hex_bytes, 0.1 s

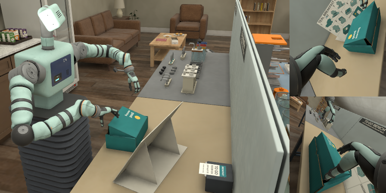R -189 725 1294, 20 93 30, 78 -34 52, 78, tips 12 -6 105, 18 85 106, 3 84 105. L -73 687 1600, 0 100 1, -66 0 75, 35, tips 13 -15 104, 18 -64 105, 4 -63 105. Base. Camera 878, 0 41 91, 100 1 0

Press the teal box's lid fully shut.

86A87985685675D7BD00080080080080080F7FE8008118007FE805800800800800901800800800800800800800800800800800800
